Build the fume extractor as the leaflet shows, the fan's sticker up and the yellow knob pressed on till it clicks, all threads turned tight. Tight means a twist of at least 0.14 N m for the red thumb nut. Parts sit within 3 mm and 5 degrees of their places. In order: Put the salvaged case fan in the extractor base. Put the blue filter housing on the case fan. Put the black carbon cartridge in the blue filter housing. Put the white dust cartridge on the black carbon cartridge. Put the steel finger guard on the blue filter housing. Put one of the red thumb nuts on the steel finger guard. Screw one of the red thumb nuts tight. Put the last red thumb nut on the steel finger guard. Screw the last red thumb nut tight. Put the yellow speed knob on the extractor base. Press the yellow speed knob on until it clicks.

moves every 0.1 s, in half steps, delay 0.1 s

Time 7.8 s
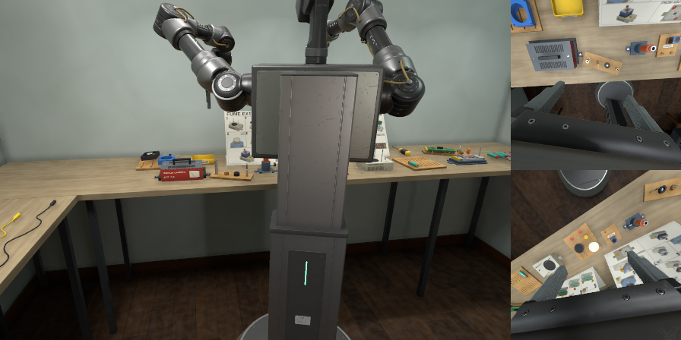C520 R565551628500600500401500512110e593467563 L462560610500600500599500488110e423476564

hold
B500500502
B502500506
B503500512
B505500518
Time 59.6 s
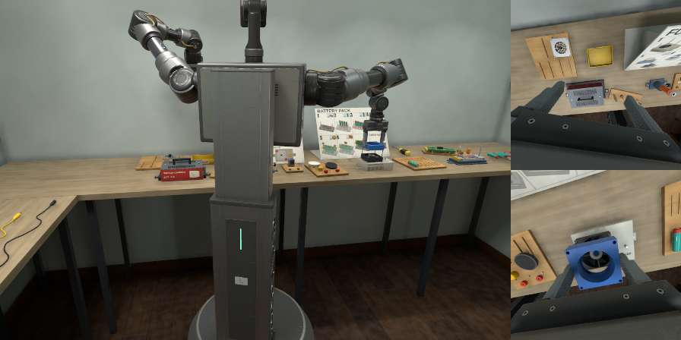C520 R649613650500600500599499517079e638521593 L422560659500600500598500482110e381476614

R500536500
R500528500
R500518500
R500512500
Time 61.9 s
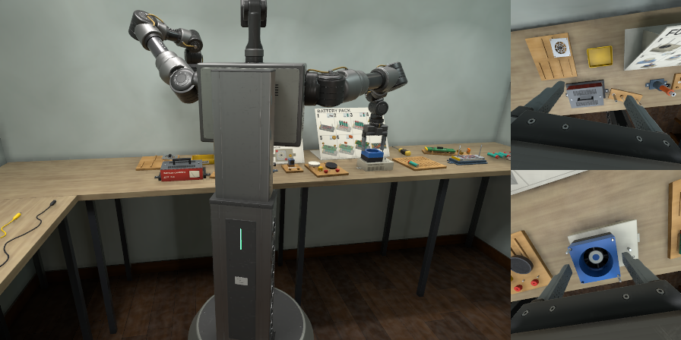C520 R649616649500600501599500517092e638523592 L423560659500600500598500482110e381476614

R416446474506500502500
R398472469506500502500
R391490466506500502500
R388500467507500503500e510496482
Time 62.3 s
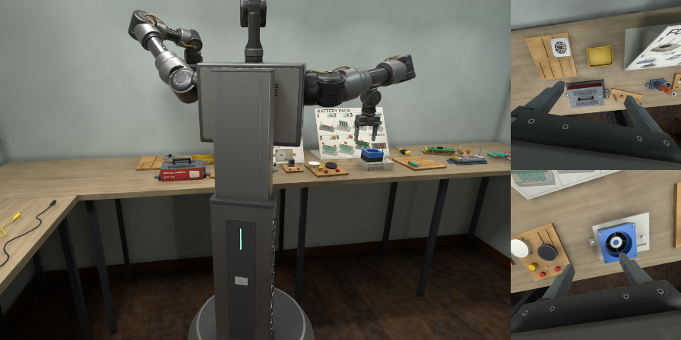C520 R636605645500600504599500517081e643516585 L422560659500600500598500482110e381476614

R388514468507500503500
R391528470507500503500
R403548479509500504500
R421564487509500504500
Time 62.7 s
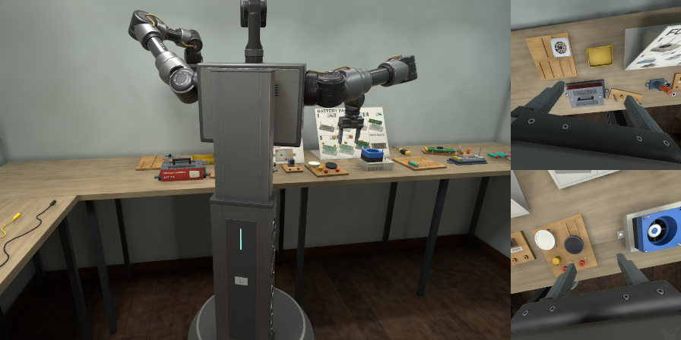C520 R610607638499600510599499517074e643517584 L422560659500600500598500482110e381476614

R450566496
R475556503503500503500
R491540505504500502500
R497528503504500502500
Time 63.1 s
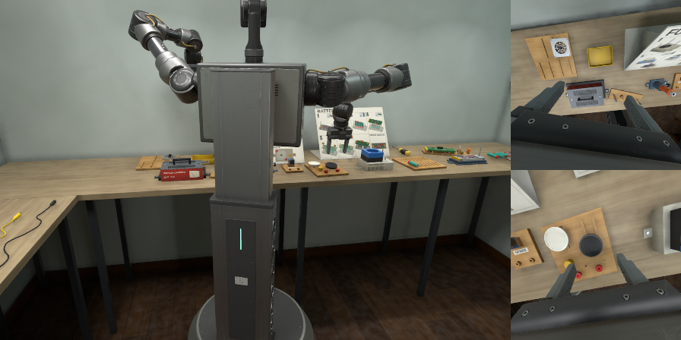C520 R599619636497599514599501517074e641525589 L423560659500600500598500482110e381476614

R499516502
R499510502
R499506502
R499504502e499498502
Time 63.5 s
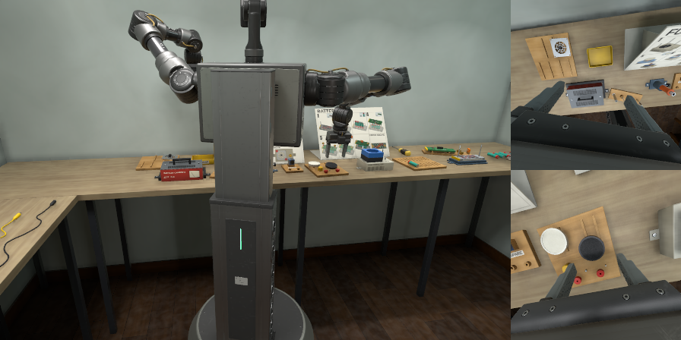C520 R598624637496599516599501517074e641528589 L423560659500600500598500482110e381476614

R500502500e500496500
Re500496500
hold
hold
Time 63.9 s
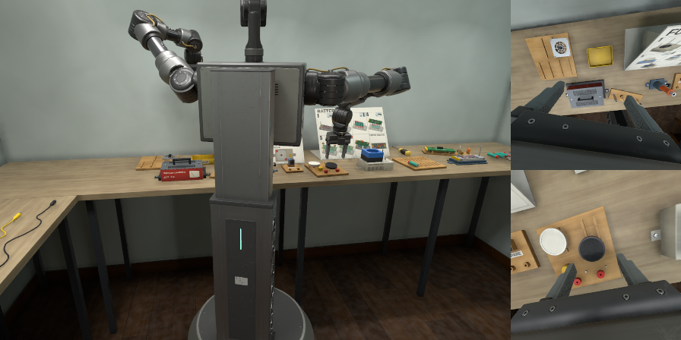C520 R598625637496599516599501517074e641528589 L422561659500600500598500482110e381476614

hold
R494520510
R488538519502500501500
R488548519
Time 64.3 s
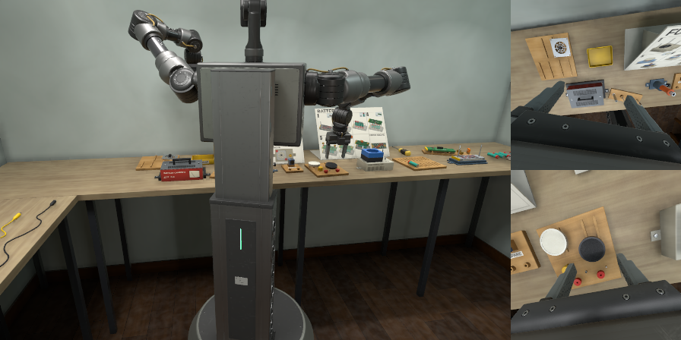C520 R598626638496599516599501517074e640529590 L423560659500600500598500482110e381476614

R492546514
R496538509
R498526506
hold
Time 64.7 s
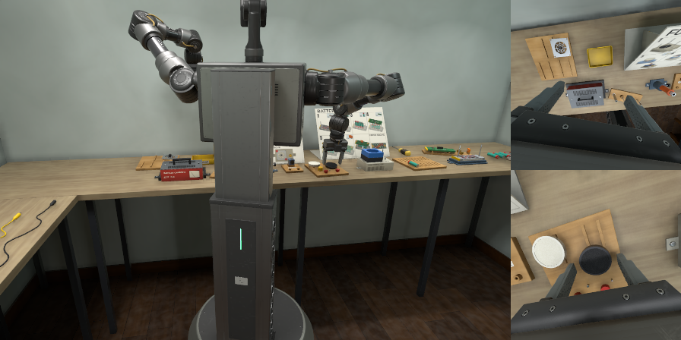C520 R596635641496599516599501517074e637535594 L423560659500600500598500482110e381476614

hold
hold
R500500500500500500493
hold
hold
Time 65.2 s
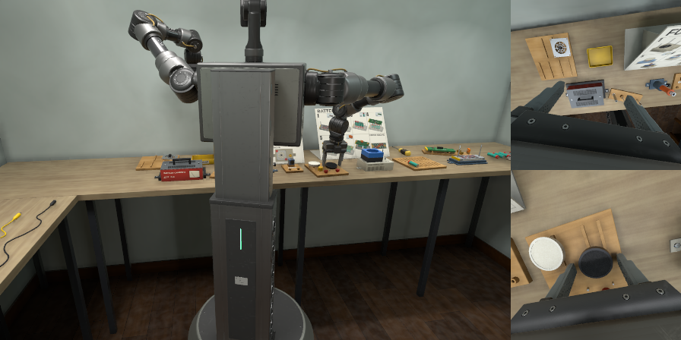C520 R596636641496599516599501517074e637536594 L423560659500600500598500482110e381476614

R501500498500500500493
hold
R500500500500500500493
hold
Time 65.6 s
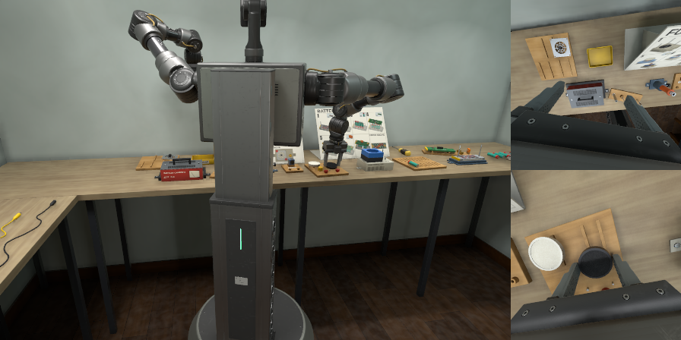C520 R596636641496599516599501517060e637536594 L423560659500600500598500482110e381476614

hold
hold
R500500500500500500493
R500500500500500500504
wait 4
R500484496
R500466494498500499500
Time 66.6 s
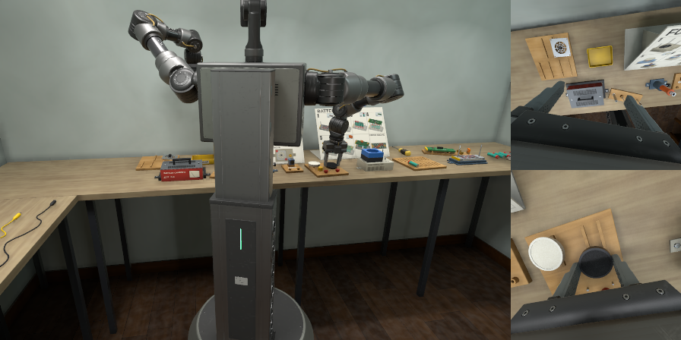C520 R596636641496599516599501517058e637536594 L423560659500600500598500482110e381476614

R504440491
R507422488496500498500e510444487 Le500502500
R521404487494500498500e514432478
R537396489492500499500e514432471
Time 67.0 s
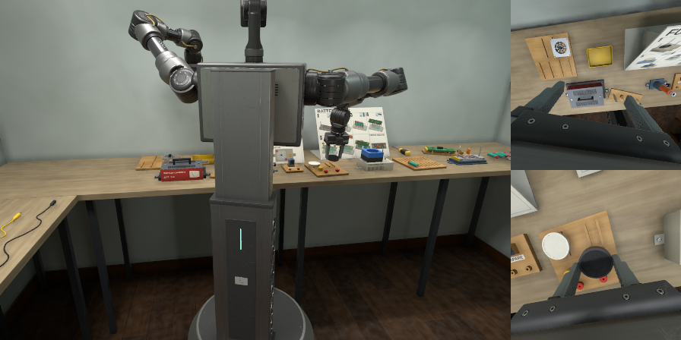C520 R597626639497599515599501517058e639529592 L423560659500600500598500482110e381476614

R559404499492500499500
R579420507492500499500
R598446515490502498500
R608468521490502498500
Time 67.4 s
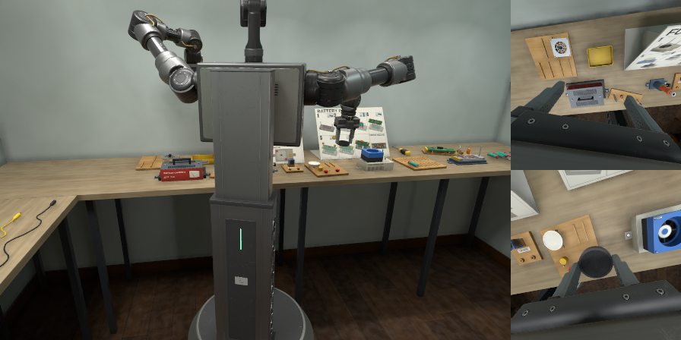C520 R608606639497599510599501517058e643517585 L422560659500600500598500482110e381476614

R612486527492500499500
R613498530494500498500
R610510528494500498500e486500524
R602518525495500496500
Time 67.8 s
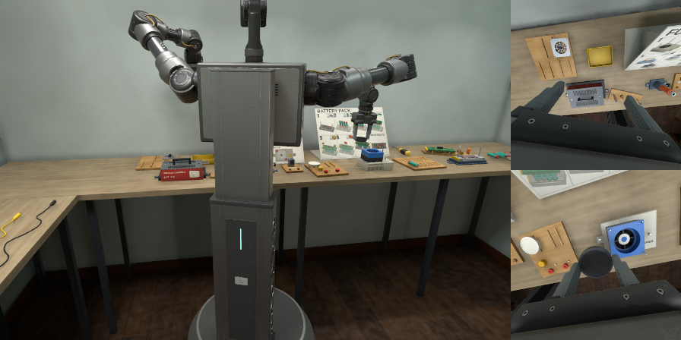C520 R633602645498600504599502516058e643516584 L423560659500600500598500482110e381476614

R580524522495500496500
R554528516
R529528508
R514524502
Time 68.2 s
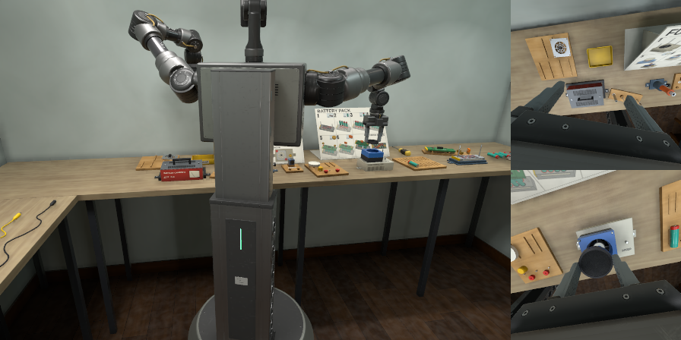C520 R647607649499600501599501516058e639518590 L423560659500600500598500482110e381476614

R504516502
R502510501
R500508500
hold
